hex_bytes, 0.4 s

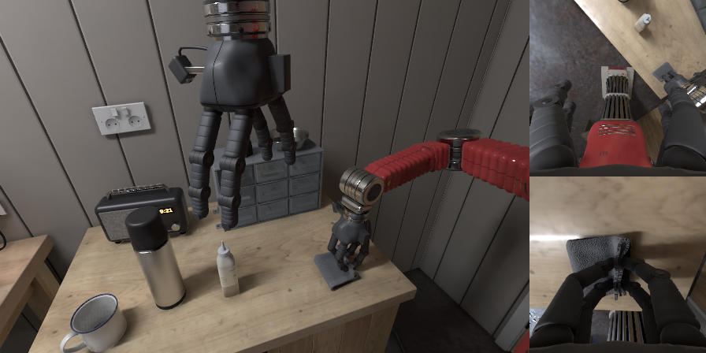R 191 544 492, -5 100 -1, 95 5 30, 2, tips 18 -8 147, 18 10 148, -18 8 148, -18 -10 148. L -23 149 270, 0 100 0, 47 0 88, 126, tips 18 74 147, 18 -74 147, -18 -74 147, -18 74 147. Camera 1445, -3 48 88, 100 5 0

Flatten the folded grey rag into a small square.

80584D81B949808804BD980C616894800A578E6800A848EC80059E8E9800800800800800800000800800800800800800800800800800800800
